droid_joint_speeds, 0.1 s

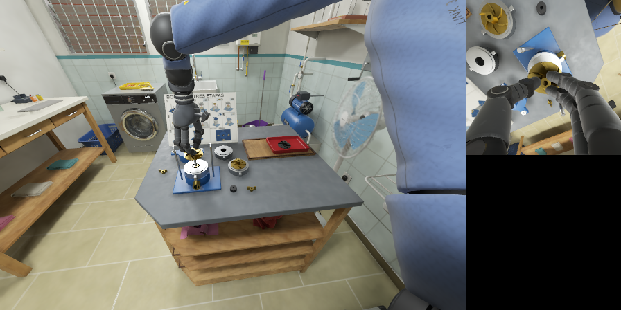R joints 132 16 -114 108 -67 34 39, 673 31 176, 1 0 -100, -78 63 -1, 9, tips 0 -16 177, 15 15 178, -15 15 178. Torso joints 495. Base. Head -12 36. Camera 142 -21 507, 79 -16 -58, -20 -98 0

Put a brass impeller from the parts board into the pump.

[-0.09, 0.00, -0.01, 0.04, 0.03, -0.11, 0.04, 1.00, 0.000, 0.000, 0.000, 0.000, 0.000, 0.000, 0.000, 0.000, 0.000, 0.001, 0.000, 0.000, 0.00, 0.00, 0.00]
